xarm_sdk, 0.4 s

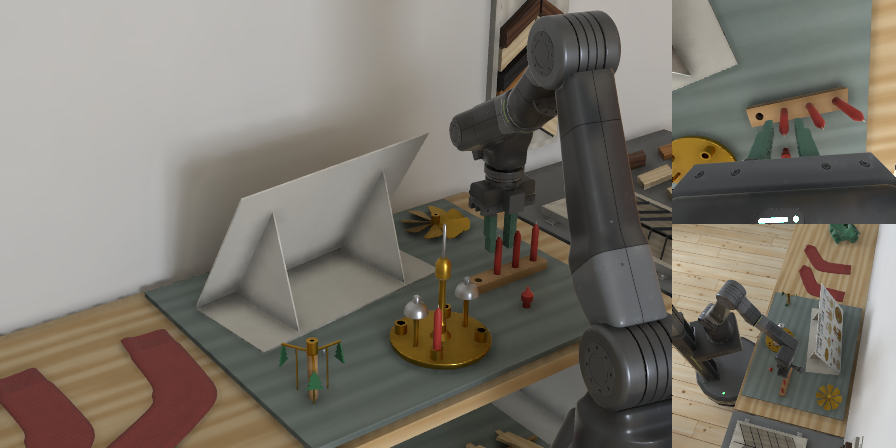R 385 -404 913, 0 0 -100, -60 -80 0, 28. Camera -128 1289 1806, 40 -80 -44, -90 -44 -1
arm.set_servo_cartesian([385.3, -404.5, 912.9, -179.8, 0.0, -36.7])
arm.set_gripper_position(213)

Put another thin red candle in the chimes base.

arm.set_servo_cartesian([385.2, -404.5, 912.8, -179.8, -0.1, -36.7])
arm.set_gripper_position(0)
